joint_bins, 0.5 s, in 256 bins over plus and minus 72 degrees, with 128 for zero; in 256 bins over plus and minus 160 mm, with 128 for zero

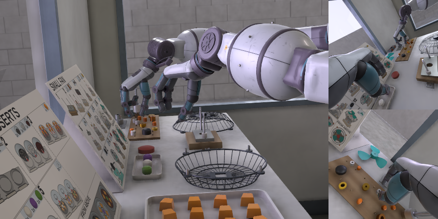R joints 119 55 -83 86 77 -55 15, 900 -332 55, 0 0 -100, 95 32 0, 10, tips 21 37 153, 23 80 155, 9 55 93. L joints 116 59 -76 120 66 -43 26, 744 97 147, 25 -24 -94, -69 64 -35, 40, tips 22 -28 153, 30 -88 154, 6 -88 154. Torso joints 278. Base. Camera 707 1263 386, 5 -98 -20, -100 -4 -5

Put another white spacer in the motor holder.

125 128 128 128 126 130 128 23 128 128 128 128 128 128 128 128 128 128 128 128 128 128 128 128 85 128 128 128 128 128 128 128 128 128 128 128 128 128
